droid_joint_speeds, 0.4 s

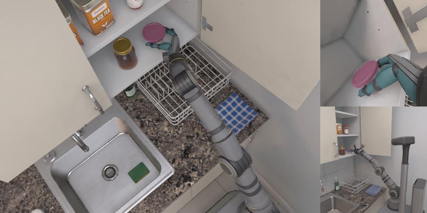R joints 5 37 9 24 142 -43 -65, 704 -69 1468, 95 26 -15, 26 -96 -4, 68, tips 13 -3 105, 18 78 107, 4 77 106. Torso joints 594. Camera 125 277 2341, 38 -20 -91, -63 -77 -9

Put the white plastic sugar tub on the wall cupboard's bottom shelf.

[0.00, 0.00, 0.00, 0.00, 0.00, 0.00, 0.00, 0.08, 0.001, -0.010, -0.001, 0.000, 0.004, -0.003, 0.000, 0.007, 0.000, 0.000]
